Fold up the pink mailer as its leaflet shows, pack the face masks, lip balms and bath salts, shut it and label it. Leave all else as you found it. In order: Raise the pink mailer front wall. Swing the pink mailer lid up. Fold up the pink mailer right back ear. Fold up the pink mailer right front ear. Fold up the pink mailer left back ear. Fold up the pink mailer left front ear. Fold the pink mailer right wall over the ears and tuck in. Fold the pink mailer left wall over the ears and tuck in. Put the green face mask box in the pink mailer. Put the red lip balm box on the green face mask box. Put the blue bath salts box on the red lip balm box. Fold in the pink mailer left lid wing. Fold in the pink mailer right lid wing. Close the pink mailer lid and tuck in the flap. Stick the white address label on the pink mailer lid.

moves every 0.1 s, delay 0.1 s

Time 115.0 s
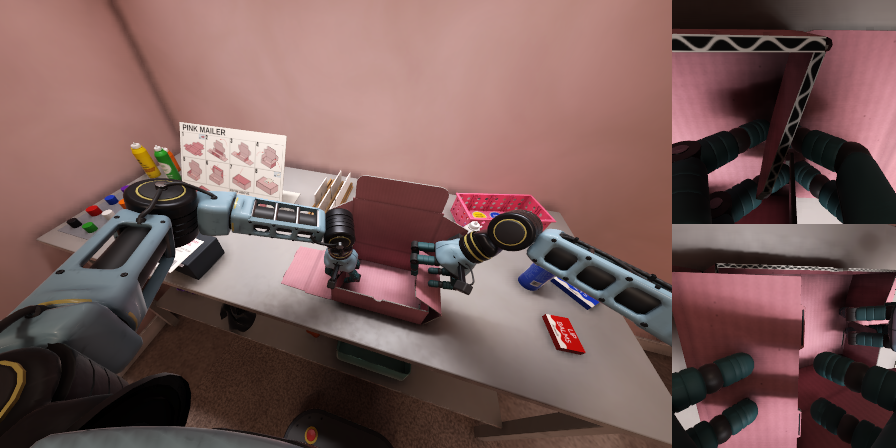C544 R554618324451586514418449524036t519474611i519526611m481526610r481474611e618568249 L506641338506599515404501529000t518498625i519484625m481498624r481514627e432563317 E517545

R562491482e517488465
R563493481500500500500
R558505483500500501500r500501499
R546520487
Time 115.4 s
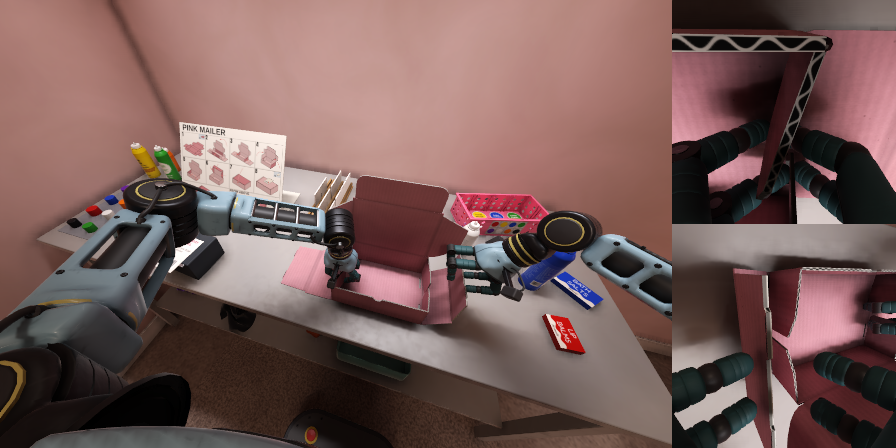C544 R572615318452587514417450525037t519473611i519526611m481526610r481473611e623565238 L506641338506599515404501529000t518498625i519484625m481498624r481514627e431564317 E517545

R522535494500500502500
R497540501
R472530508501500503500
R455514513502500504500
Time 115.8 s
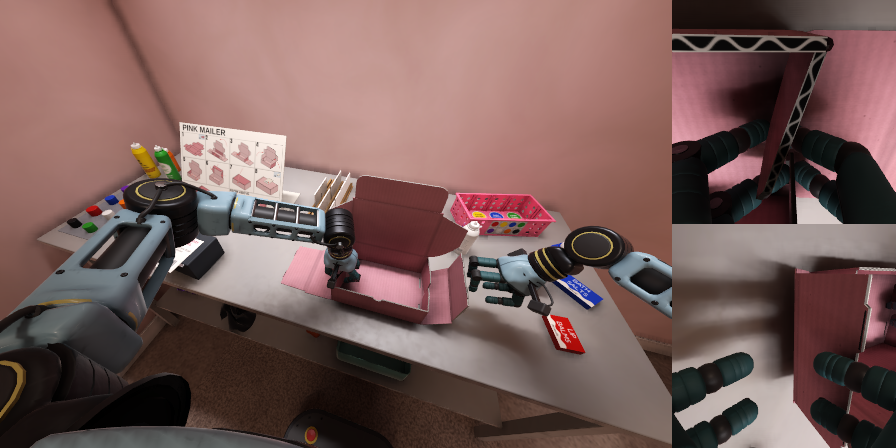C544 R582623315451586514418449524037t519473611i519526611m481526610r481474610e624567234 L506641339505599515404501529000t518498625i519484625m481498624r481514627e431564317 E517545

R446503516503500507500
R443500517503500509500e490509522
R446506516502500506500
R453512514500500500500
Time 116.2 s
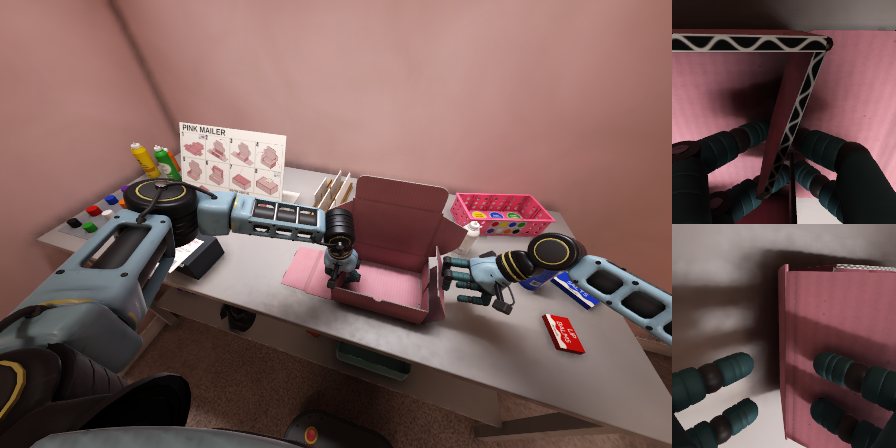C544 R568627320446582516421443523037t519473611i519526611m481526610r481474610e622571239 L506641339505599515404501529000t518498625i519484625m481498624r481514627e431564317 E517545

R467514509496500487500
R480513505492500475500
R491513502490500466500
R497516502489501462500m500501501
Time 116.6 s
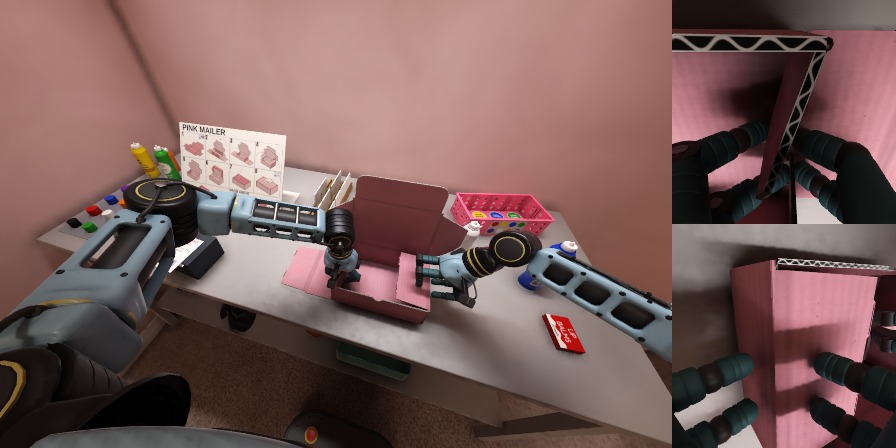C544 R556630323452586513417450524037t519473611i519526611m481526610r481474610e617571249 L506641339505599515404501529000t518498625i519484625m481498624r481514627e431563317 E517545

R501522501490501462500e468487544
R503527501491501466500e466493540
R506532500494500475500e474499527
R508531499
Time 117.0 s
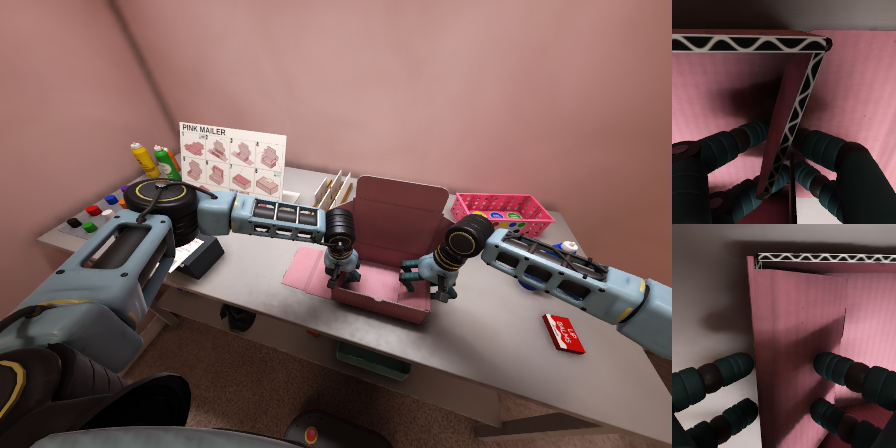C544 R556636323488599503405487528037t519473611i519526611m481526610r481474610e609568262 L506641338506599515404501529000t518497625i519483625m481498624r481514627e432564317 E517545

R507524498m500501501
hold
hold
hold
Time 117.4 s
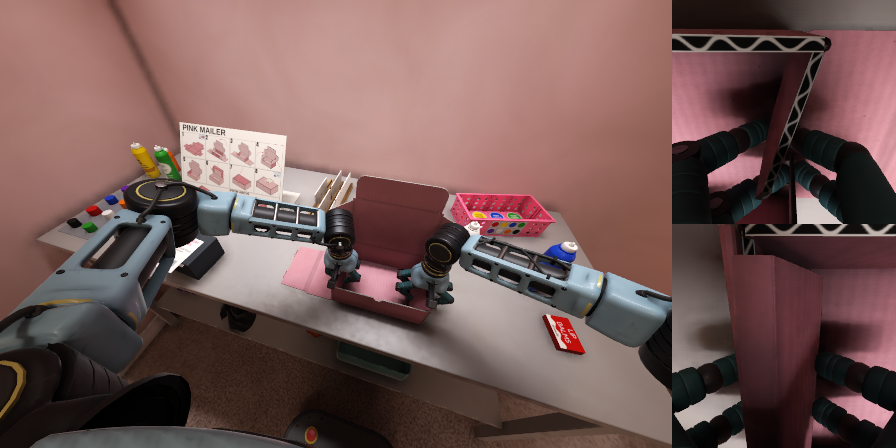C544 R558644322500600500404500528037t519473611i519526611m481527611r481474610e605569265 L506641338506599515404501529000t518497625i519483625m481498624r481514627e432564317 E517545

R501502500
hold
Rt500503498r500504498 L500511500
R502501500r500504499 L500511500499499502500r500496499
R504502499500500501500t500503498 L500512501496499503500m500506496r500497499
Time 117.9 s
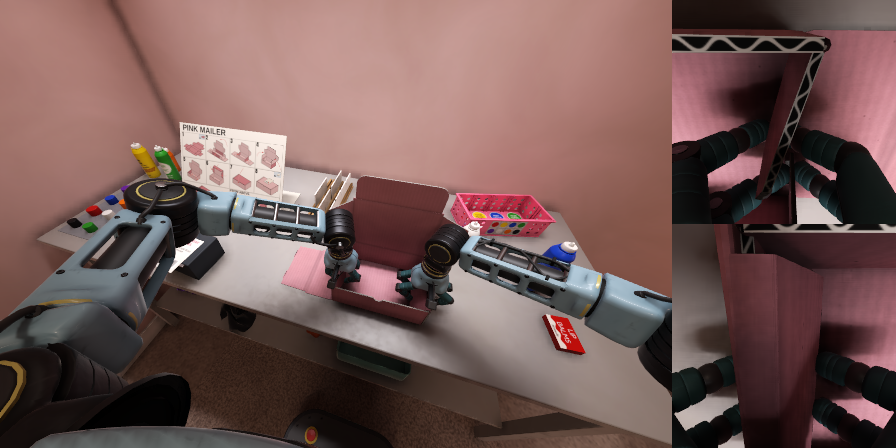C544 R558645322500600500404500528036t519475610i519526611m481527611r481475610e605569265 L506641338506599515404501529000t518497625i519483625m481498624r481514627e432564317 E517545

R506502499t500504500r500505500 L500512501493500503500m500507496
R507502499t500505500r500505500 L500512501492500504500
R508503498500500501500t500505500r500505500 L500512501491500504500
R507503498500500502500t500505500r500505500 L500512500491500504500
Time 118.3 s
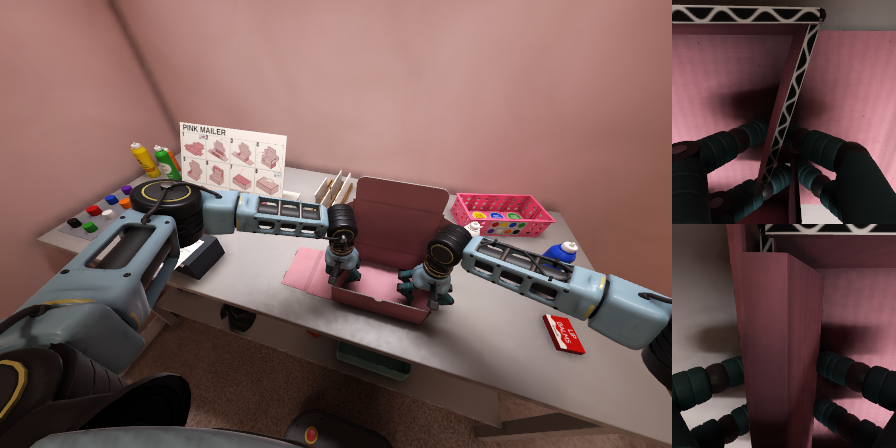C544 R559645322499600500404499528031t519480609i519527611m481527612r481481609e606569265 L506642339503600507404501529000t518497625i519483625m481500623r481515627e434564318 E517545

R507502498500501503500t500505500r500505500 L500512500491500504500
R506502499501501504500t500505500i500499500r500505500 L501512500491500504500
R506501499501500505500t500505500i500499500r500505500
R505501499502500506500t500505500i500499500m500499500r500505500 Lt500496498
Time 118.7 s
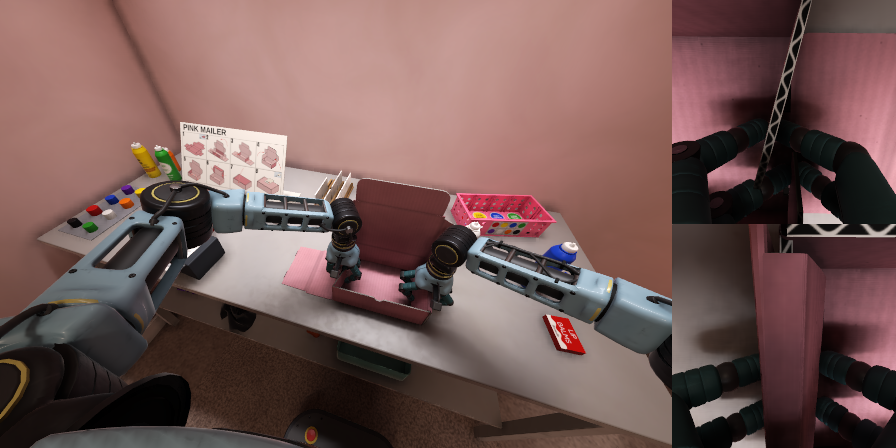C544 R560644322496600501404496529026t519486609i519528612m481529613r481486609e607570263 L507642339500600498404501529000t518497626i519482626m481500623r481514625e437565318 E517545

R505500499502500507500t500505500i500499500m500499500r500505500 L501512499
R504500499502500507500t500505500i500499500m500499500r500503500
R503499500502500507500t500502498i500494497m500493497r500504497 Lt500496498
R503499500502500506500t500506494i500482491m500482491r500510491
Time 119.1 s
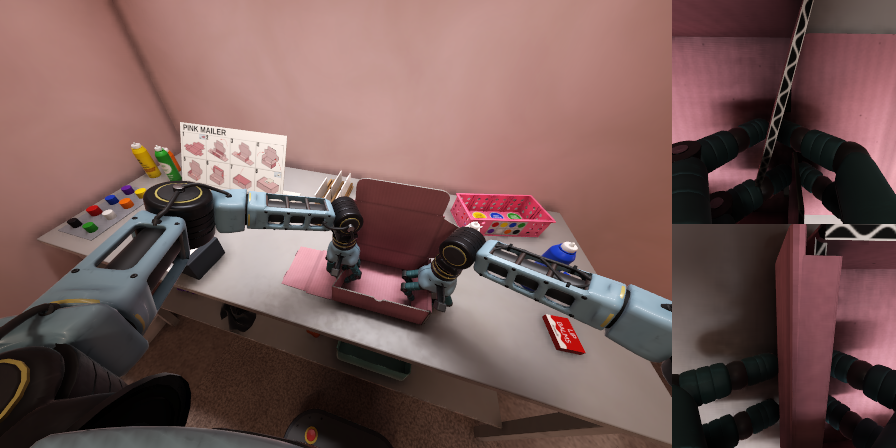C544 R560644322490599503405489528024t519491610i519530614m481531614r481490610e609570261 L506642339499600497404500528000t518498626i519482626m481500622r481515625e438565318 E517545

Rt500509490i500474484m500473484r500516485
R503499500501500503500t500510491i500473483m500473483r500516485
R502499500t500508494i500479487m500479487r500514489
Rt500504498i500491496m500491495r500510492
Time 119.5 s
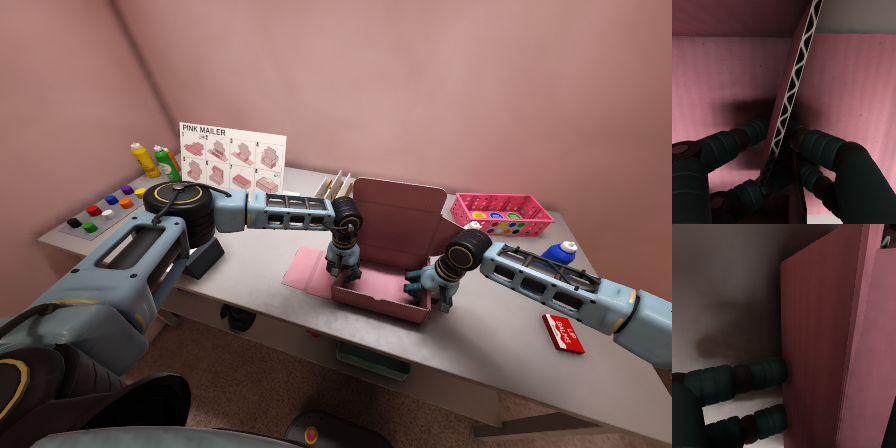C544 R560644322486599504405486528004t519496604i519515607m481515608r481496604e610571259 L506642339499600496404500528000t518498626i519483626m481500622r481515625e437565318 E517545

L500512499498500500500m500506497
Rt500504497
Lt500496498m500506496
R500499500500500503500t500503498i500493496m500493496r500509493
R499499500502500508500t500501500i500498499m500498499r500506496 Lt500497499
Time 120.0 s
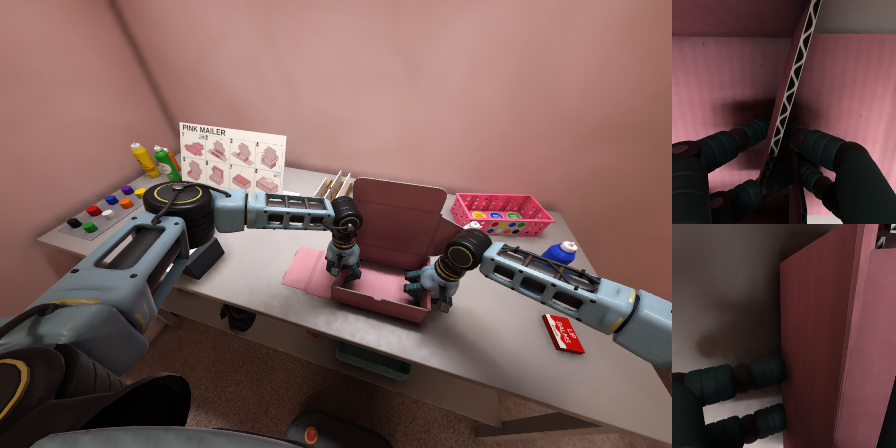C544 R560644322486599504405486528004t519495605i519515608m481516609r481496605e610571259 L506642339499600496404500528000t518498626i519483626m481501622r481515625e437565318 E517545

R499499501504500514500t500499501i500501501m500501501r500503498
R498499501505499519500t500499501i500503501m500503501r500502499
R498499501506499520500t500499500i500504501m500504501r500501498
R499502501505500515500i500504501m500504501r500502498
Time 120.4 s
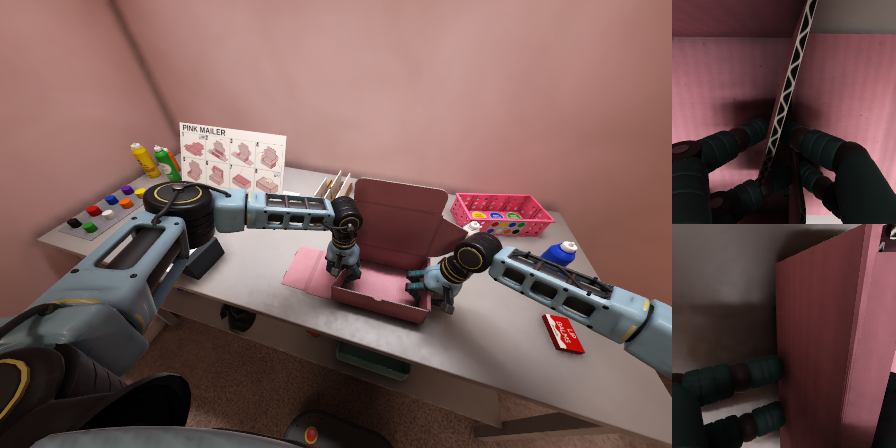C544 R559644322474596507408473527008t519493607i519518610m481518610r481494607e612572256 L506642339499600496404500528000t518498626i519483626m481501622r481515625e437565318 E517545

R499506501t500499500i500504501m500504501r500502498
R499508501t500498501i500505502m500505502r500500499
R500511501
hold
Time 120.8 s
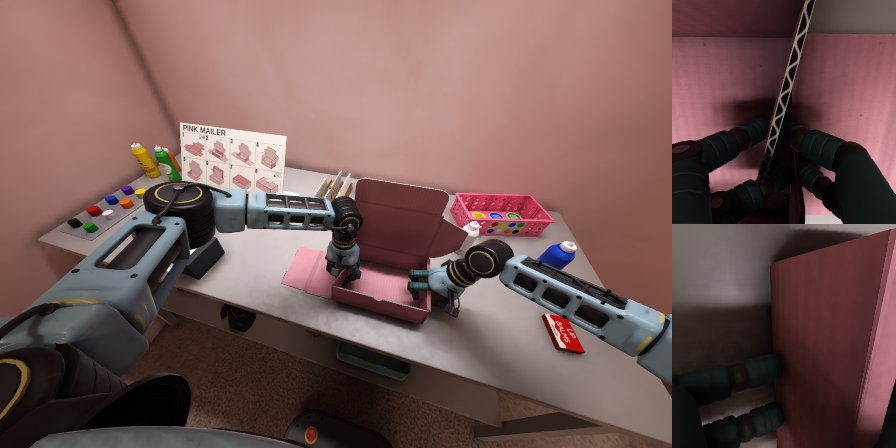C544 R559644323465593511411463527015t519492607i519523611m481523611r481492606e614574253 L506642339499600496404500528000t518498626i519483626m481501622r481515625e437565319 E517545

R500510500r500500501
Ri500499499m500499499
hold
hold
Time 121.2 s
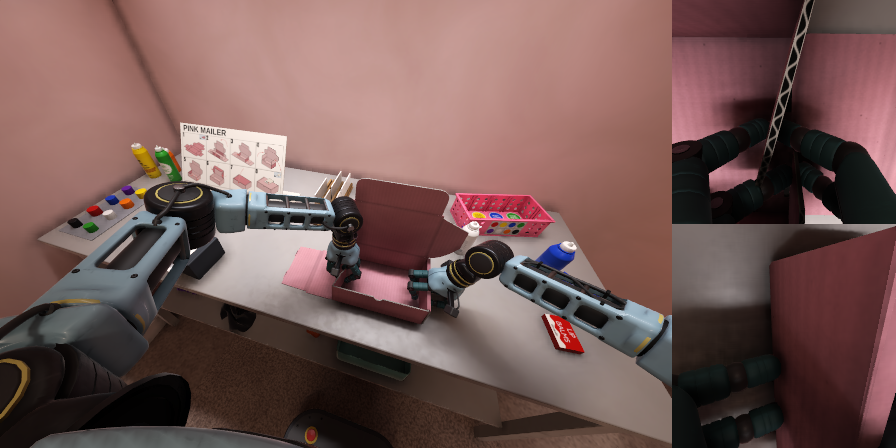C544 R559644323465593512411463526017t519491607i519524612m481524612r481492606e615574253 L506642339499600496404500528000t518498626i519483626m481501622r481515625e438566319 E517545

hold
hold
R501505500499499499500r500501500 Lm500505497r500496501
R501501500498499498500 Lt500499500i500501500m500502499r500498500
R500497500498500496500t500499500i500500501m500500501r500499500 Lt500501500i500499500m500499500r500501500
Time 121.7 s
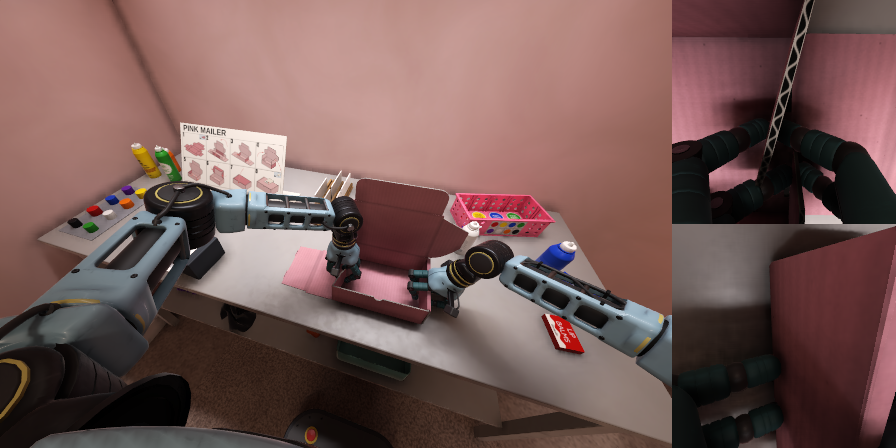C544 R559644323465593511411463526017t519491607i519524611m481524611r481492606e615574253 L506642339499600496404500528000t518498626i519483626m481501622r481515625e438565319 E517545

R500492500498500495500t500497500i500502502m500502502r500497500 L500510499t500503500i500497500m500497500r500503500
R500480500497500490500t500497500i500503503m500503503r500496500e497485511 L500498497502500499500t500505501i500495501m500496501r500505501
R500468500495500485500i500501501m500501501e495476516 L501483496506500498500t500522504i500487504m500486505r500514505
R497455501494500479500t500492500i500500498m500500498r500491501 L500464495t500528505i500482505m500482507r500519507
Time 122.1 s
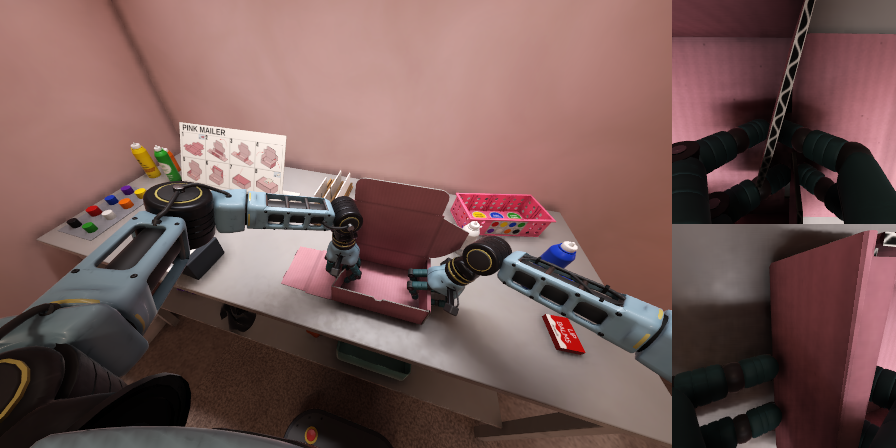C544 R559642322469595509409468527020t519489607i519525613m481525613r481490606e614573253 L506642339499600496404500529000t518499625i519482625m481498623r481516624e437565318 E517545

R491449501493500475500t500492501i500499496m500499496r500492502 L499447495t500525504i500486505r500515506e490472501
R475457505496500481500i500497496m500497496r500493502 L496438496t500509501i500496502m500489504r500504503
R459472510499500489500t500497501i500495497m500495497e467485536 L491438499499500499500t500500501i500505501r500496501
R447488515502500497500i500496499m500496499r500498501 L471454506496500494500i500509500r500491500
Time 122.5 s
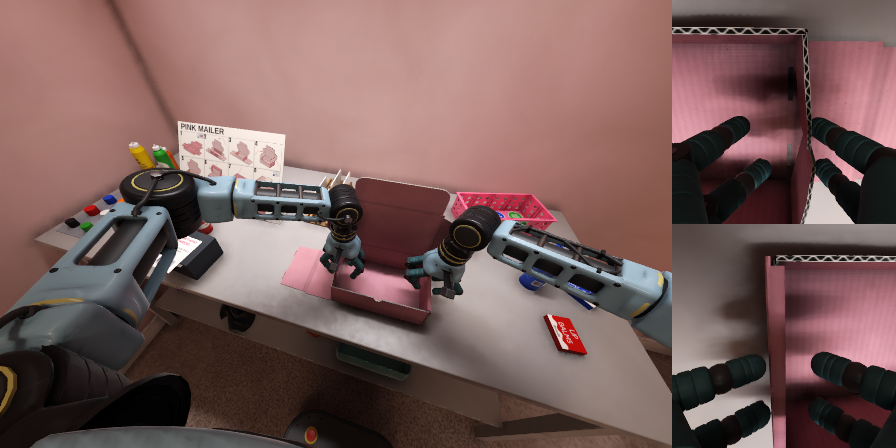C545 R557628322491600503405490528027t519481608i519524610m481524610r481482608e609563261 L506629337501600501404501529043t518526631i519467631m481481629r481533631e433558317 E517545

R444500516503500500500 L450473513494500488500i500509500m500498501r500492500
R456519512 L431491517493500482500
R471535506502500501500r500499500 L425500518494500481500i500503500
R486548502 L442502513496500485500
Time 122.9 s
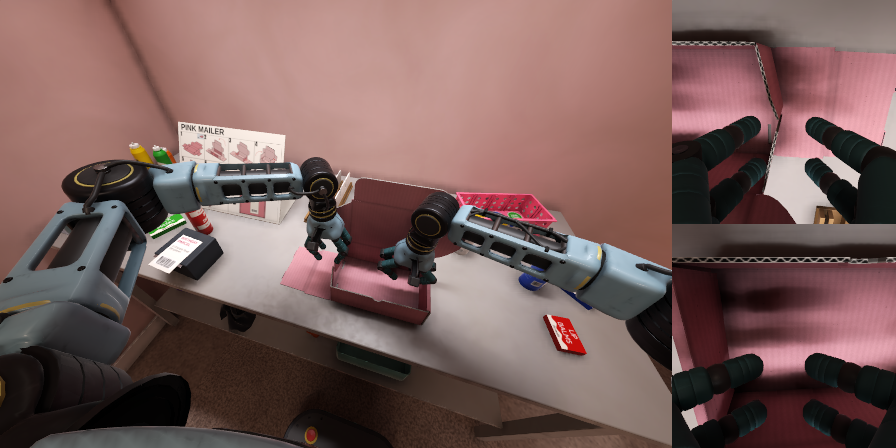C545 R541627327494600505404493528025t519480609i519520609m481521609r481480609e598563270 L495618340511599496405511528032t518524631i519476631m481478631r481524631e418554312 E517545

R496553499 L467501508m500499500
R501547499e492520500
R502537499
R501522499
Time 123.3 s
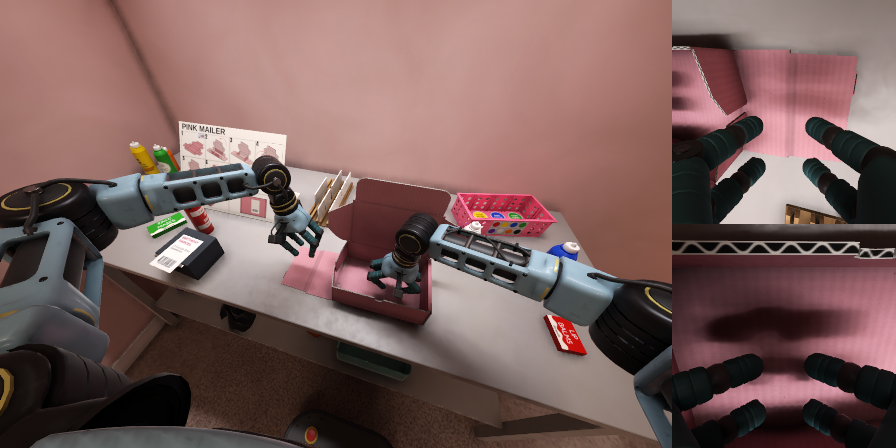C545 R538642327493600505404492528024t519480609i519520609m481520609r481480609e595570271 L481618343524597493407525528031t518523631i519477631m481477631r481523631e405557304 E517545

hold
Rt500499502
Rr500499501
Rt500498503
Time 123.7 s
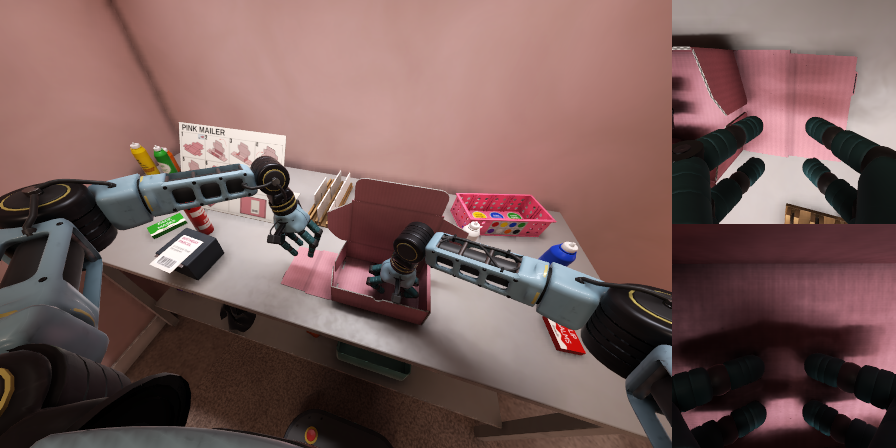C544 R538646328493600506404492528024t519481607i519520609m481520609r481480608e594572272 L481619344524597493407525528031t518523631i519477631m481477631r481523631e405557305 E517545

Rr500499502
R499506499t500497504
R499508499
R499510499
Rr500498502
Rt500496505r500498503
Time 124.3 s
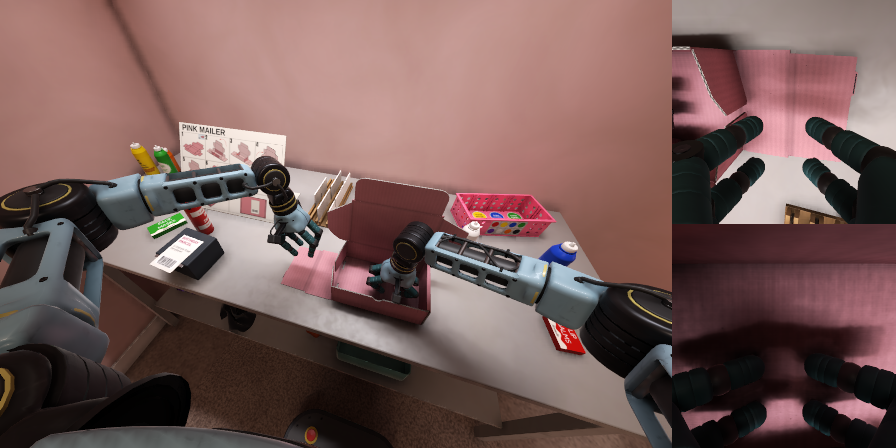C544 R538646328493600505404492528023t518481607i519520609m481520609r481480608e594572272 L481619344523597493407525528031t518523631i519477631m481477631r481523631e405557305 E517545

hold
Rt500495506
hold
hold
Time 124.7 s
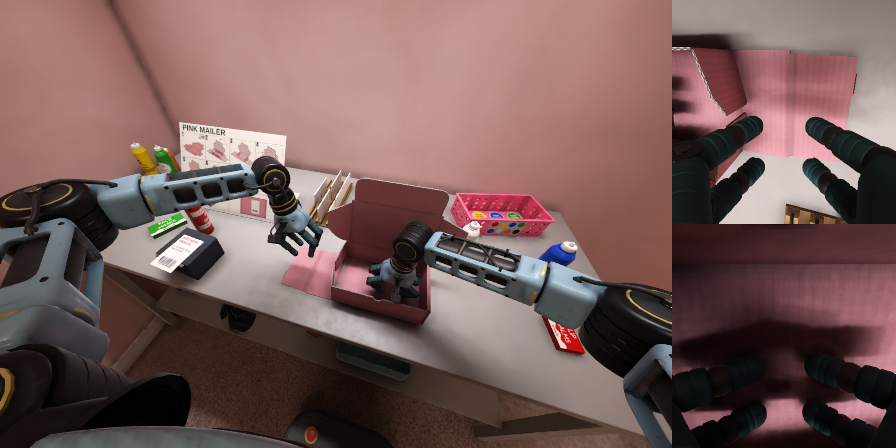C544 R538646328494600505404493528023t517481607i519520609m481520609r481480608e594572273 L481619344523597493407525528031t518523631i519477631m481477631r481523631e405557306 E517545

Rt502494507r500497503 Lt500502501i500498501m500498501r500502501
Lt500512503i500488503m500488503r500512503
R500511499t502493507 Lt501525503i500473503m500472503r500528503
Lt501534500i500463500m500465501r500535501
Rt501493507r500497503 Lt500531497i500467498m500467498r500533498
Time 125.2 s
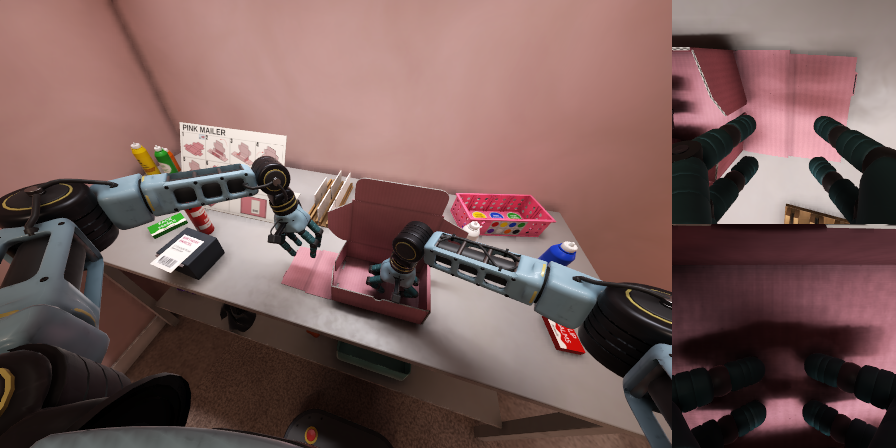C544 R539646329494600505404493528023t517481608i519520609m481520609r481480609e594572273 L481619344524597493407525528052t518535634i519467634m481467634r481533634e405557306 E517545

Rt500492508
Rt499492508 Li500490497m500489497r500511497
Lt500503499
Rt499491508r500497503
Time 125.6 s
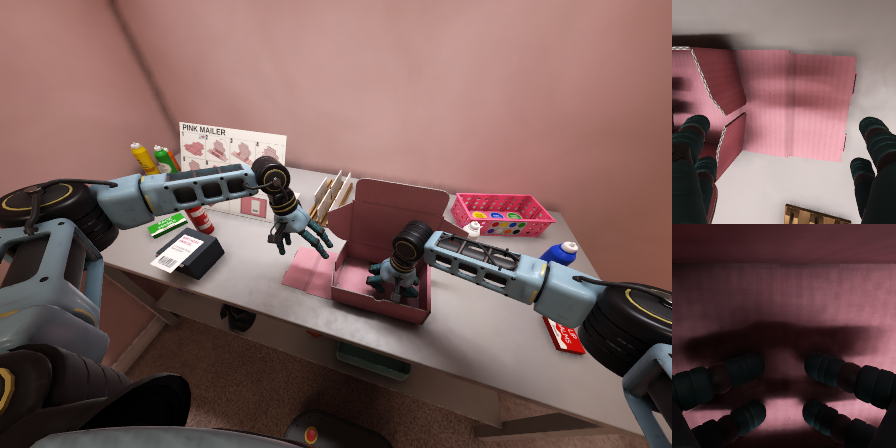C544 R539646328494600505404493528023t519481608i519520609m481520609r481480609e594572273 L481619344524597493407525528112t518565631i519435632m481435632r481564632e405557305 E517545

L501497501501503501500t500489500i500511500m500511500r500489500
L502491504502510501500t500488500i500512500m500512500r500488500
Rt499490508 L503485507503517502500t500489500i500512500m500511500r500489500
L504481509504521502500t500490499i500510499m500510499r500490499
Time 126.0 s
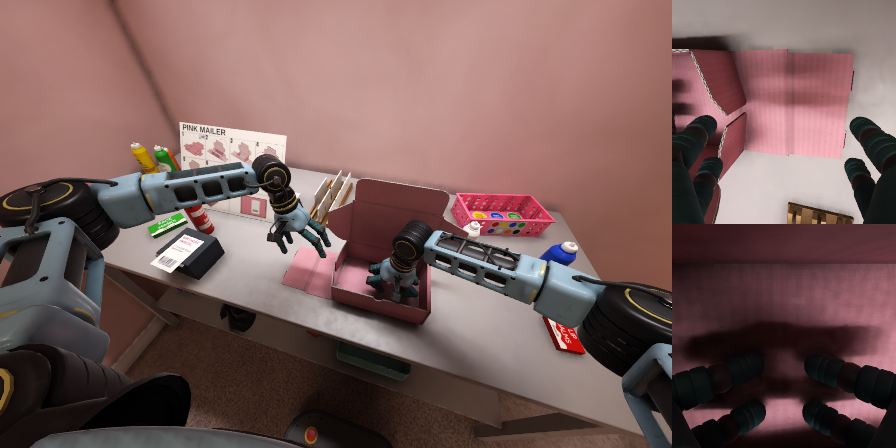C544 R539646329494600504404493528024t519481608i519520609m481520609r481479609e594572273 L481617345523597493408524533096t518555632i519444632m481443632r481556632e406557306 E517545

L505479509505523502500t500489498i500511499m500510499r500490499
Rt499490508 L506479509505524502500t500489494i500511494m500511497r500489496
L507479508505524502500t500486486i500513488m500512489r500488489
Rt499489508 L508479509505524502500t500484483i500517483m500516484r500483483
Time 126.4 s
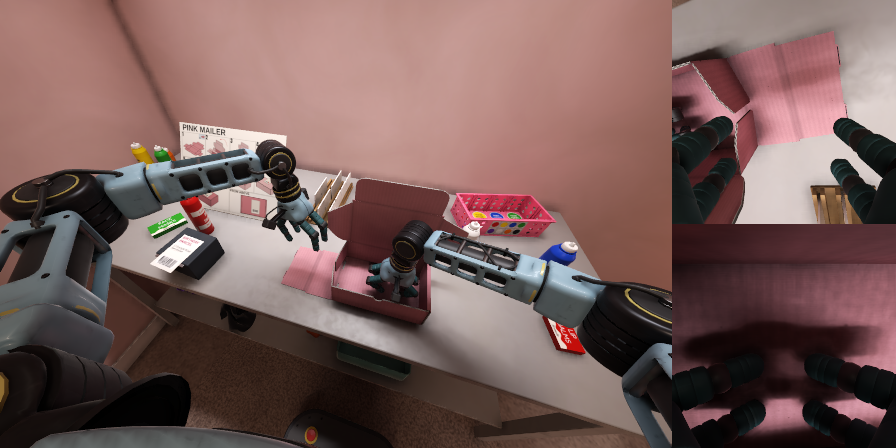C544 R538646329494600504404493528024t519480609i519520609m481520609r481479610e593572273 L482611347519598493419520555070t518542628i519456629m481455630r481545630e409555308 E517545

L509480509505524502500t500487486i500514485m500515484r500485484
Rt499489508 L511481509505523502500t500491490i500511488m500512487r500488487
Rr500498502 L514482509505523502500t500492495i500508493m500508491r500492492
Rt499489508 L516482508505523502500t500491498i500508496m500508495r500492496
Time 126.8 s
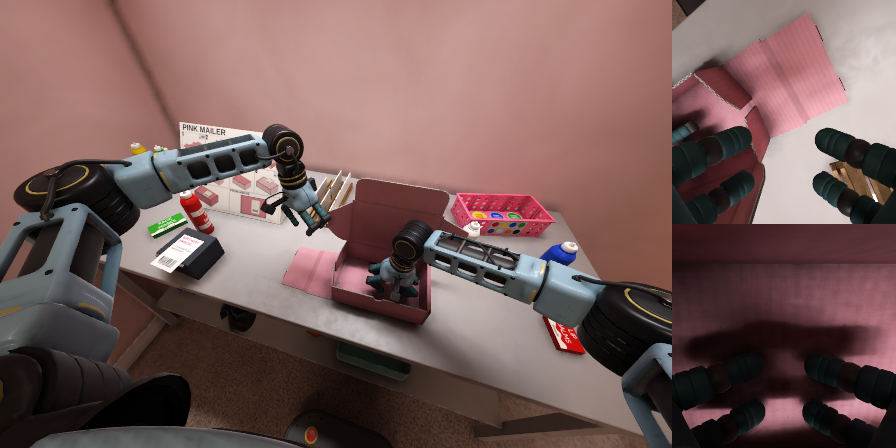C544 R538646329494600504404493528024t519480609i519520609m481520609r481479610e593572273 L485605350515599494435515575037t518526611i519473612m481472613r481527612e413553310 E517545

Rr500498501 L518483508505524502500t500497499i500508498m500509497r500492498
L519483508506524502500t500496500i500502499m500503499r500498499
Rt500489508 L520483509506524502500t500499499i500501499m500501499r500499499
L521483509506524502500t500496498i500504497m500503497r500496497
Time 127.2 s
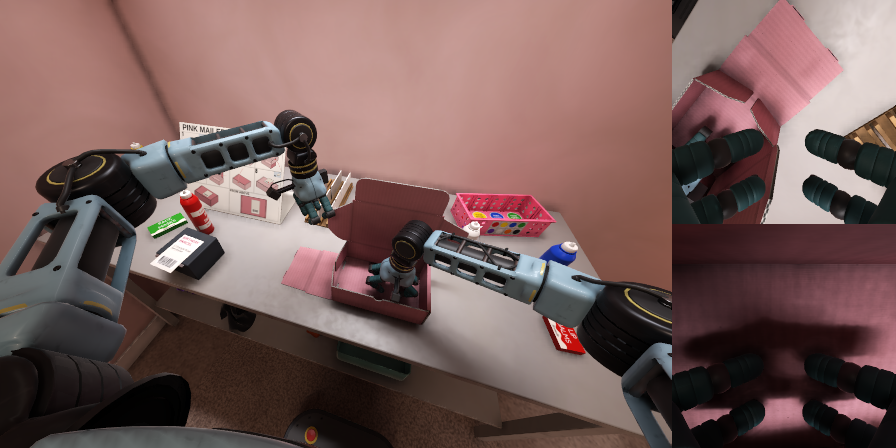C544 R538646328494600504404493528024t519480609i519520609m481520609r481479610e593572273 L490600353512599496456509589024t518520609i519479609m481479609r481521610e419551313 E517545

Rt500489508 L524487507505521502500t500499500i500503500m500503500r500497500
L528494505504517501500t500498499i500504498m500504498r500496498
Rr500499501 L528504503503512501500t500495497i500507496m500508496r500493496
Rt500488508 L523513501t500500501i500500501m500500501r500500501
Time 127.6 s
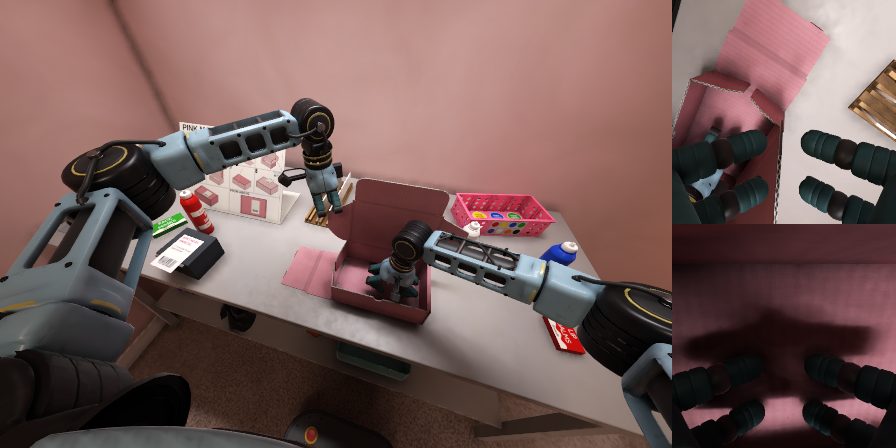C544 R538646328494600505404493528025t518480609i519520609m481520609r481479609e593572273 L497596355509600498476504597019t518517608i519483608m481482608r481518608e426549316 E517545

L516520500
L509524500t500503502
L505521500
L503514500
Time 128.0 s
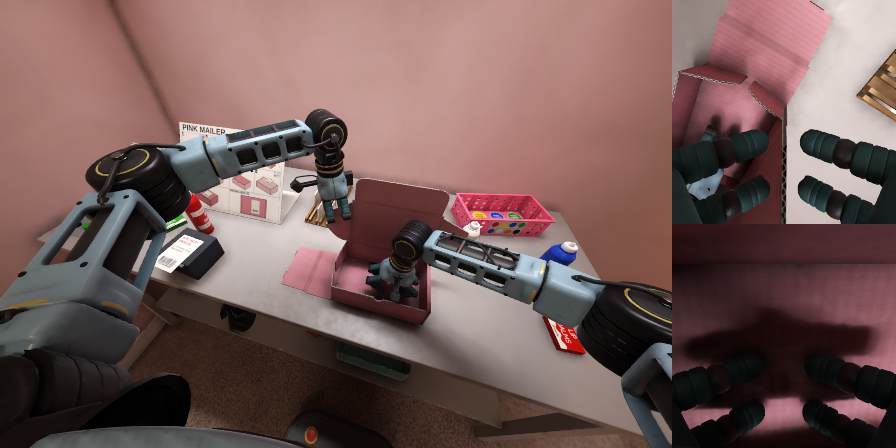C544 R538646328494600504404493528025t519480609i519520609m481520609r481479609e593572273 L502602355509600499480503598019t518518609i519483609m481482609r481518609e431550317 E517545

Rr500500501
hold
Rt500488509
hold
hold
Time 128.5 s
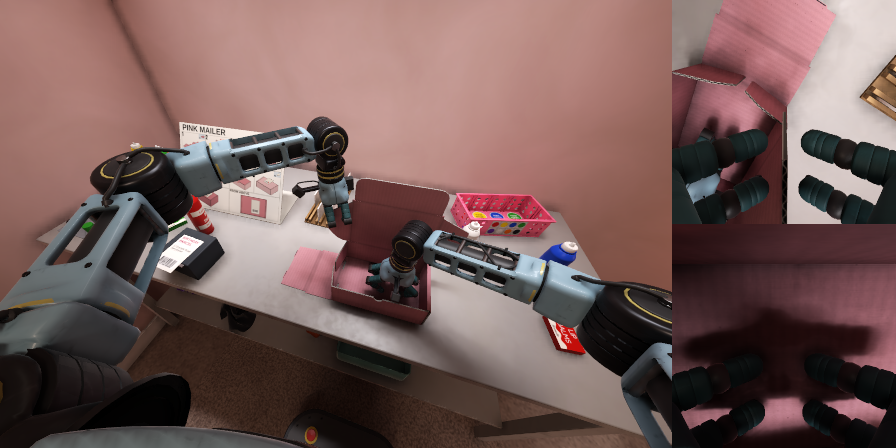C544 R538646328494600504404493528025t518480609i519520609m481520609r481479610e593572273 L502604355509600499480503598019t518518609i519482609m481482609r481518609e431552317 E517545

hold
hold
Rr500501500
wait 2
Lt500495500i500505500m500505500r500495500
hold
Rt500487508 Lt500495500i500505500m500505500r500495500
Lt500495500i500505500m500505500r500495500
Rr500500499 Lt500495500i500505500m500505500r500495500
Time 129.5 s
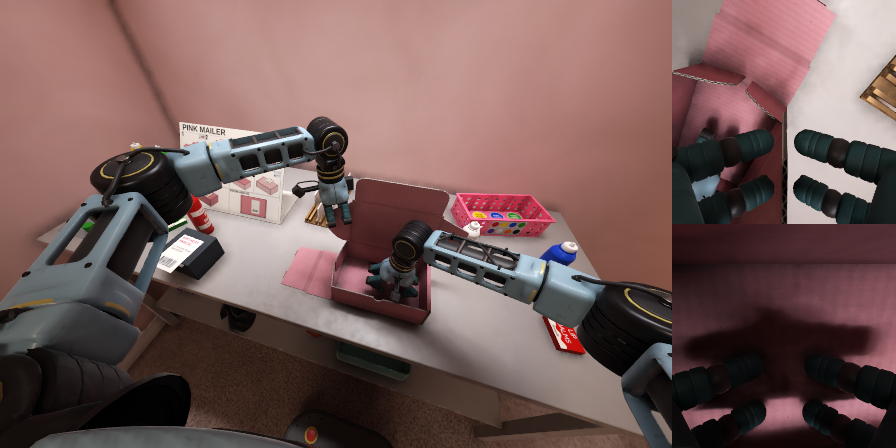C544 R538646328494600504404493528025t518480609i519520609m481520609r481480610e593572273 L502604355509600499480503598011t518513609i519486609m481486609r481514609e431552317 E517545

Lt500495500i500505500m500505500r500495500
Lt500495500i500505500m500505500r500495500
Lt500495500i500505500m500505500r500495500
Lt500500499i500501499m500501499r500499499
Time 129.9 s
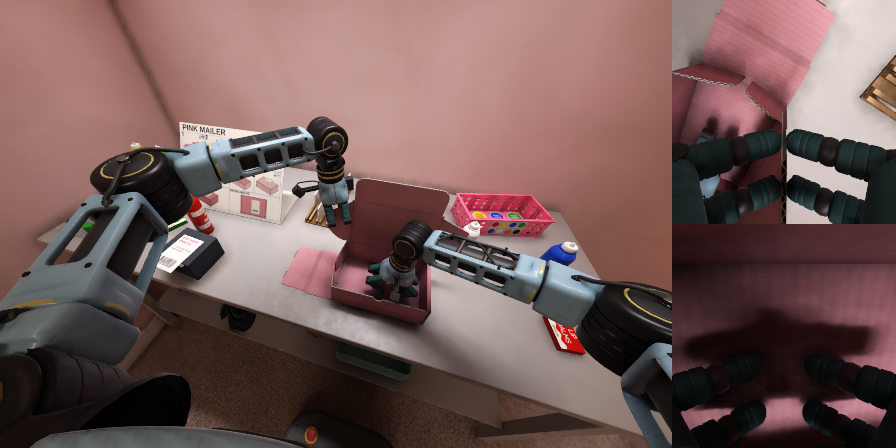C544 R538646328494600504404493528025t519479609i519520609m481520609r481480609e593572273 L502604355509600499480503598000t518507609i519492610m481492609r481508609e431552317 E517545

Lt500499498i500503497m500503497r500497497
L502501502499504500500t500497496i500506494m500505495r500495495
L503501505499512499500m500506495r500494495
L503500507499520499500m500505496
L504500508500526499500i500505497
